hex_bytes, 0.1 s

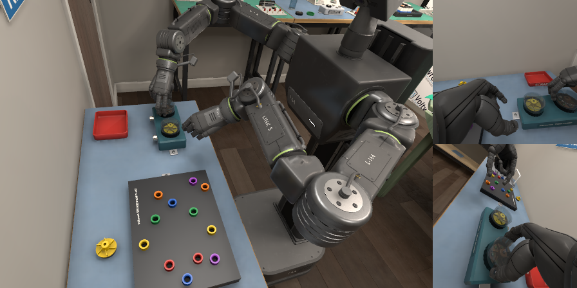R -111 517 698, 0 100 3, -20 3 -98, 51, tips 13 9 105, 21 73 105, 5 73 105, -9 36 48, -18 34 44. L -12 462 544, -31 82 48, 84 0 54, 24, tips 13 -14 105, 13 -64 105, 5 -37 62, -8 -34 56, -18 -33 50. Base. Camera 582, 7 69 72, 99 -11 0

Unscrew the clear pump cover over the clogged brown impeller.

7FA7F97FE8148045628EA80580C7F58017F57F48007F28008047F97F2800800800800800800800800800B5B800800800800800800800800800800800800800800800800800800
